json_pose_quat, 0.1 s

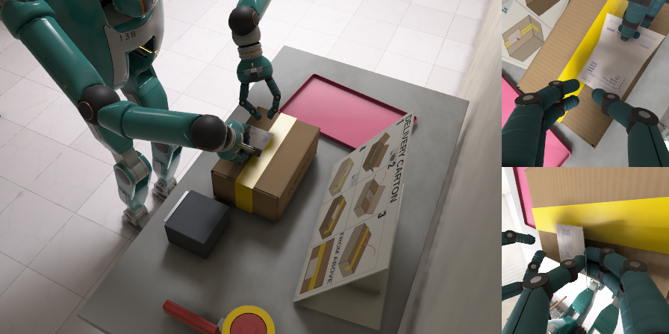R 577 -95 138, -9 62 -78, 14 -77 -63, 0, tips 0 -6 145, 12 7 145, -12 6 146. L 558 14 153, 46 -26 -85, -75 -62 -22, 15, tips 0 17 145, 12 -15 147, -12 -15 147. Base. Camera 1045 -704 993, -38 51 -77, 81 59 0
{"right": {"position": [0.577, -0.095, 0.138], "rotation": [0.333, -0.940, -0.079, 0.021], "gripper": 0.000, "thumb": [0.000, -0.006, 0.145], "index": [0.012, 0.007, 0.145], "middle": [-0.012, 0.006, 0.146]}, "left": {"position": [0.558, 0.014, 0.153], "rotation": [0.012, 0.858, -0.435, 0.274], "gripper": 0.015, "thumb": [0.000, 0.017, 0.145], "index": [0.012, -0.015, 0.147], "middle": [-0.012, -0.015, 0.147]}, "base": [0.000, 0.000, 0.000]}

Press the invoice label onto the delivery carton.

{"right": {"position": [0.577, -0.096, 0.138], "rotation": [0.333, -0.939, -0.079, 0.021], "thumb": [0.000, 0.005, 0.139], "index": [0.012, -0.001, 0.142], "middle": [-0.012, -0.002, 0.142]}, "left": {"position": [0.561, -0.003, 0.137], "rotation": [0.011, 0.858, -0.435, 0.274], "middle": [-0.012, -0.016, 0.147]}}
